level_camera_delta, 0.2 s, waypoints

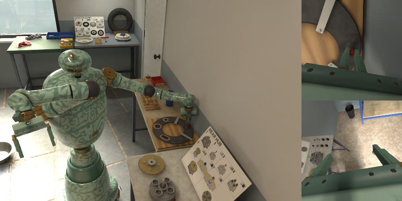R -415 687 666, 40 73 -56, -87 11 -48, 110. L 337 1062 1360, 12 99 3, 99 -12 -5, 13. Base. Camera 1131, 3 54 84, 100 -5 0

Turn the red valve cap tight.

R500500499500500500500 L500500500499499500496 B500500500
